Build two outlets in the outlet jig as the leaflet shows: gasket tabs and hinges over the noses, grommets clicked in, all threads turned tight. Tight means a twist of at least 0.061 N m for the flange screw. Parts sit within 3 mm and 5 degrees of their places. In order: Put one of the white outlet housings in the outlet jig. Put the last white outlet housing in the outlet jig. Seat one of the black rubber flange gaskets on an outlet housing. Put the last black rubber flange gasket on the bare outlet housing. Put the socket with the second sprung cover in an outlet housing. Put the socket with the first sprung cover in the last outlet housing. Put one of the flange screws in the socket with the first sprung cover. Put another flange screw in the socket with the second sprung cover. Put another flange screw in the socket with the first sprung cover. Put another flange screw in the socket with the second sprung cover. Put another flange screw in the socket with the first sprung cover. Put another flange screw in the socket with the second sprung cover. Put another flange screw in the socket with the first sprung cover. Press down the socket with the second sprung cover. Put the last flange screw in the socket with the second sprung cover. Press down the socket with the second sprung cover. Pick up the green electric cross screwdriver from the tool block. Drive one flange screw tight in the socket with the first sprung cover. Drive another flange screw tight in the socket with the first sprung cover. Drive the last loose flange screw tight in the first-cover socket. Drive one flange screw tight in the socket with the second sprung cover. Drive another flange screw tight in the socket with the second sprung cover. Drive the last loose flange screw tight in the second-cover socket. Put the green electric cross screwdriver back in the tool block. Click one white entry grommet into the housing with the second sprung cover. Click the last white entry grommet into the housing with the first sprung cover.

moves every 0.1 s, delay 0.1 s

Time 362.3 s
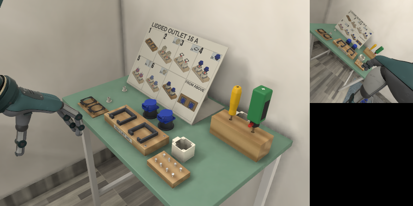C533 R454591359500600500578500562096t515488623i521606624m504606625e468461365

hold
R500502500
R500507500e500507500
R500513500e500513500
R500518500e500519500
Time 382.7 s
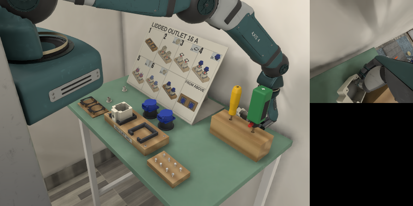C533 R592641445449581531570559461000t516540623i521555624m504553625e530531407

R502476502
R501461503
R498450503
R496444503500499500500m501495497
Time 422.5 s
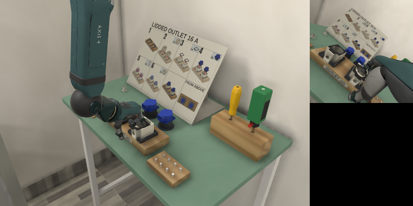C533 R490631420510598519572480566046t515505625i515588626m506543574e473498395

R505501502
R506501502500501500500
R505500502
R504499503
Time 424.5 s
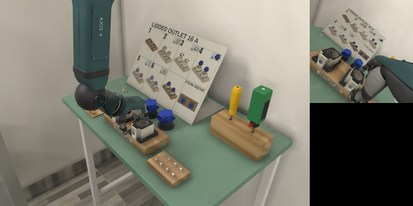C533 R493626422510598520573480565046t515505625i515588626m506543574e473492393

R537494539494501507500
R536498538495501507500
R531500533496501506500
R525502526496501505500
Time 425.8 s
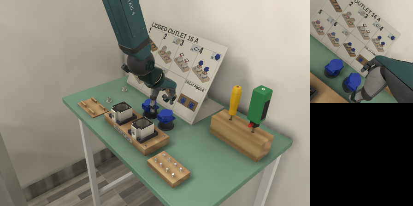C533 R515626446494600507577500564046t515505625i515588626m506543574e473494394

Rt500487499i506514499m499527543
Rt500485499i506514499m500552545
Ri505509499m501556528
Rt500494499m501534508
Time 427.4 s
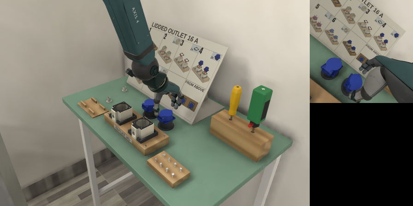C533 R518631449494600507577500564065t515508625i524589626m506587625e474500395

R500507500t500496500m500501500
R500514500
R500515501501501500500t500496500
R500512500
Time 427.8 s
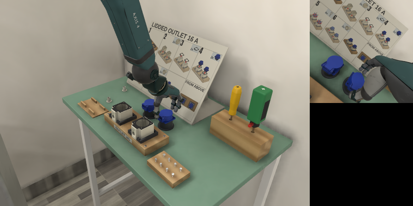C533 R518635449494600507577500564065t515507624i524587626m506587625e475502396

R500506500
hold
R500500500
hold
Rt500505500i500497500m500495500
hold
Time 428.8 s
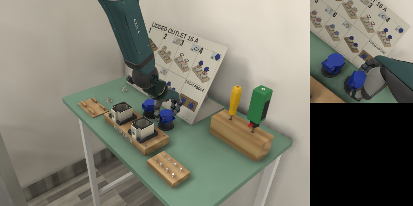C533 R518637449494599508578500563054t515512624i524582626m506580625e475506396

Rt500504500i500495500m500495500
Rt500499500i500495500m501500500
Ri500495500m500501500
Rt500502500i500499500m500498500
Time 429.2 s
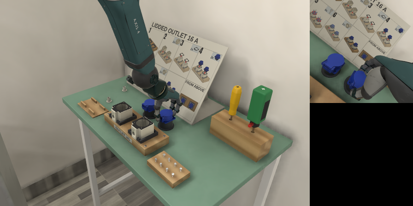C533 R518637449494599508578500563050t515513625i524578626m506578626e475506396

Rt500508499i500498499m500496499
Rt501512499i500497499m500494499
Rt501512499i499495499
Rt501512499m500494499
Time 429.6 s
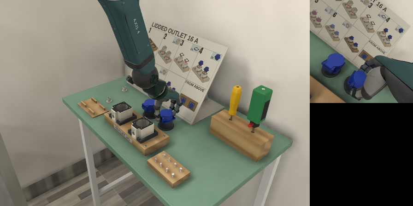C533 R518637449494599508578500563048t515514624i524577625m506577625e475506396

Ri499494500
hold
Ri500494499
R500498500
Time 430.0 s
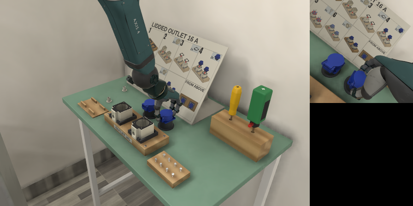C533 R518637449494599508578500563048t516514625i524577626m506577626e475506396

R500485500
R499471500
R498462498
R495460495499500501500
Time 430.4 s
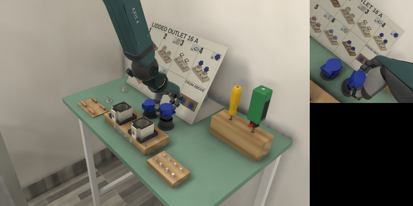C533 R518629449494599508578500563048t515514625i524577625m507577626e474500395

R487471486497500503500
R478485477496501505500
R473494472496502506500
R472499471495502506500
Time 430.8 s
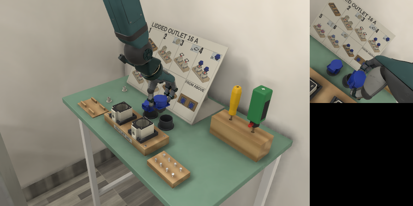C533 R511618441489599504578506562048t515514625i524577625m507577626e471485391

R474501474495501506500
R478502478496501505500
R485507485497501503500
R491510491498500502500
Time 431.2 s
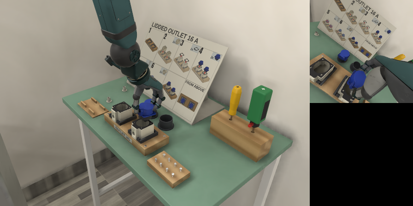C533 R500618430482598499579515560048t515514625i524577625m507577626e469479389

R496508496
hold
hold
hold
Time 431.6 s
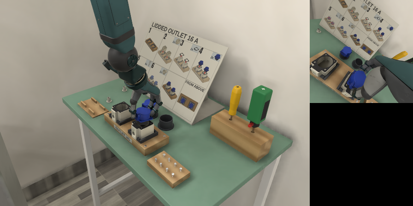C533 R499621428481598497578517560048t515514625i524577625m507577626e470481390

R500502500
R501504500
R502503501
R503501502
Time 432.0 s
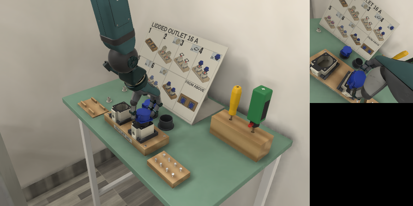C533 R499622428481598497578517560048t515514625i524577625m507577626e470482390

R502501501501500499500
R500502499502500498500
R498503498503499496500
R498504499504499495500
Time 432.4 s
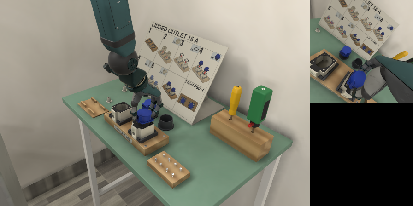C533 R499623428483599499579514560048t515514625i524577625m507577626e470483390

R497505498504498494500
R497505498504497494500
R497504499504498495500
R498504499503499496500
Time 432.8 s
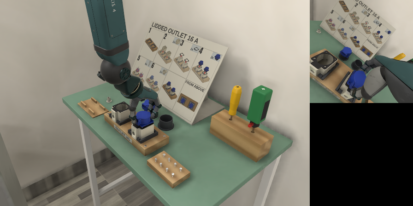C533 R499625428492600505577503563048t515514625i524577625m507577626e471485391

R499503499
hold
hold
Rt501509499i499496500m500495499
Rt500503500i500499500m500498500
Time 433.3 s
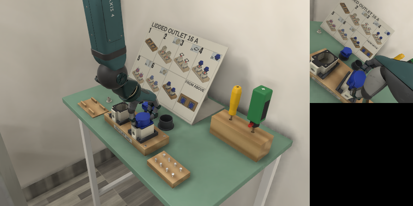C533 R498626428494600507577500564048t516514625i524577625m507577626e471487392

Rt500499500i500501500m500501500
Rt500497500i500503500m500503500
Rt500495500i500505500m500505500
Rt500491500i500509500m500510500
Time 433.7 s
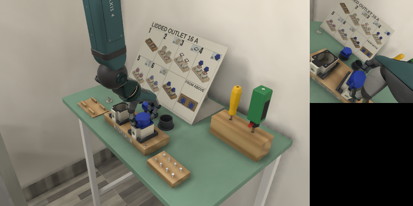C533 R498626428494600507577500564052t516512625i524579625m507579626e471487392

Rt500495500m500508500
hold
Rm500501500
hold
R500498500
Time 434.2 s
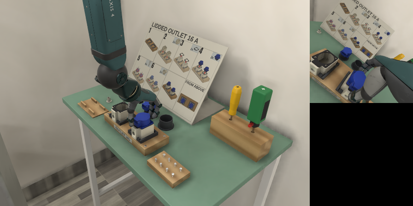C533 R498626428494600507577500564066t516506625i524587625m507588626e471487392

R500488500
R502478500
R515479499499500499500
R530486500497500497500
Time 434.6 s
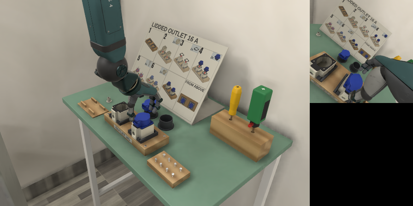C533 R500620428495600507577500564066t516506625i524587625m507587626e470482390

R537494500497499497500
R537499500496499498500
R533502500497500498500
R527504499498500498500
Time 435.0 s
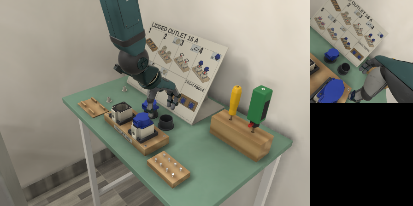C533 R515618428498600502576500565066t516506625i524587625m507587626e474482386

R519507499
R511509499499499499500
R505506499
hold
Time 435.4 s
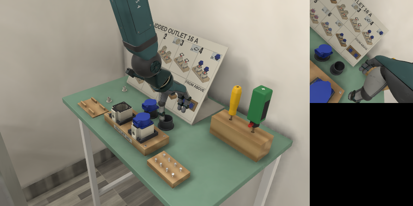C533 R522621428500600499576500565066t516506625i524587625m507587626e477486385

hold
hold
B504500500
B514500500
B529500500
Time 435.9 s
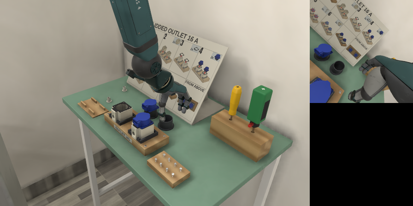C533 R522621428500600500576500565066t516506625i524587625m507587626e477487386

B542500500
B551500500
B555500501
B555500501
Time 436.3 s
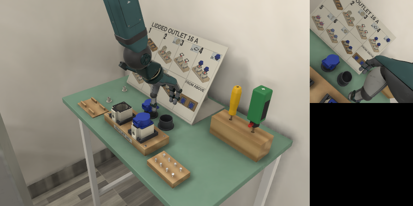C533 R514621444500600499576500565066t516506625i524587625m507587626e469487401

B551500500
B542500500
B528500500
B513500500
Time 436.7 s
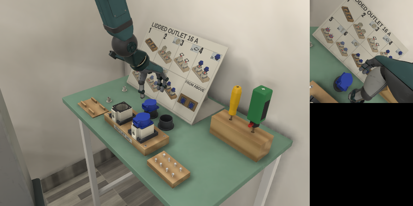C533 R504621464500600499576500565066t516506625i524587625m507587626e459487420

hold
hold
hold
R499500501500500500500
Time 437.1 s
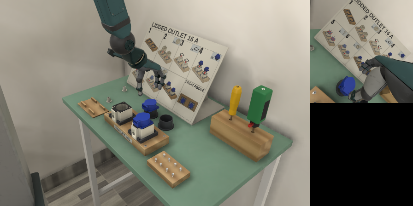C533 R503621466500600500576500565066t516506625i524587625m507587626e458487423

hold
hold
R500510500
R500520500
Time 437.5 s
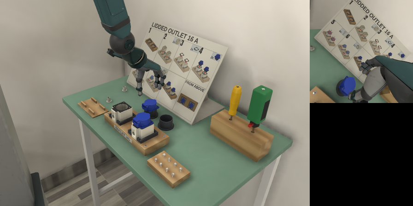C533 R503621466500600499576500565066t516506625i524587625m507587626e458487423

R500522500
R501519500
R500511500
hold
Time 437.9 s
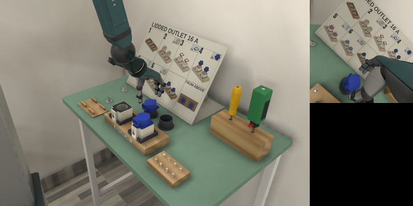C533 R503630466500600499576500565066t516506625i524587625m507587626e460494425

hold
hold
R500507499501501500500
R500515499
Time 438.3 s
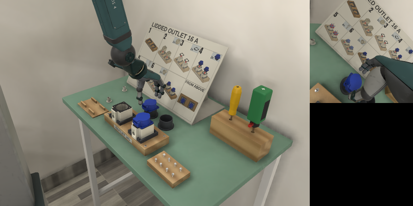C533 R503631466500600500576500565066t516506625i524587625m507587626e460495425

R501516500500501501500
R501512500500501501500
hold
R500501500
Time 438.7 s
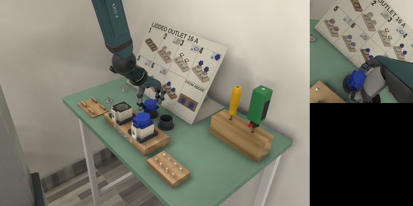C533 R503637466499600500577501564066t516506625i524587625m507587626e461500426

hold
hold
Rt500505500i500495500m500495500
hold
Ri500495500m500495500
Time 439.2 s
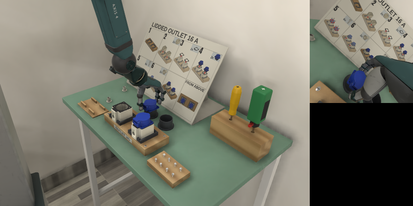C533 R503637466499600500577500564062t516508625i524585625m507585626e462501426

Rt499504500i500495500m500494500
Rt499504500i500495500m500494500
Ri500495500m500494499
Rt500504500i500495500m500494499
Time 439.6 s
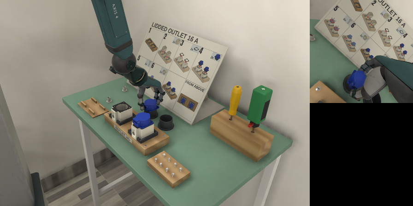C533 R503637466499600500577500564051t515513625i524579625m507578626e462501426

Rt500499500i500495500m500499500
Rt500502500i500499500m500499500
Rt501507499i499498499m500497499
Rt501512499i499497500m500495499
